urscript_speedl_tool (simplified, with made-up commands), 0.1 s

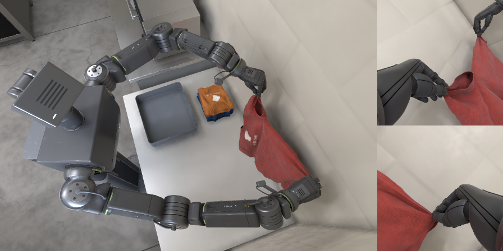R 359 719 108, 60 73 32, 64 -68 35, 0, tips 13 37 104, 17 42 105, 3 41 107, -10 38 103, -23 40 92. L 224 675 414, 39 90 -19, -81 44 40, 0, tips 14 -38 105, 19 -45 106, 2 -39 106, -10 -38 102, -23 -40 91. Base. Camera 1208, -5 92 40, 100 5 0

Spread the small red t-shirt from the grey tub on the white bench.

right: speedl(in_tool([0.000, 0.000, 0.000, 0.00, 0.00, 0.00]), a=5)
right: rq_move(254)
right: set_thumb([0.000, 0.000, 0.000])
right: set_index([0.000, 0.000, 0.000])
right: set_middle([0.000, 0.000, 0.000])
right: set_ring([0.000, 0.000, 0.000])
right: set_little([0.000, 0.000, 0.000])
left: speedl(in_tool([0.000, 0.000, 0.000, 0.00, 0.00, 0.00]), a=5)
left: rq_move(255)
left: set_thumb([0.000, 0.000, 0.000])
left: set_index([0.000, 0.000, 0.000])
left: set_middle([0.000, 0.000, 0.000])
left: set_ring([0.000, 0.000, 0.000])
left: set_little([0.000, 0.000, 0.000])
set_base([0.000, 0.000, 0.00])
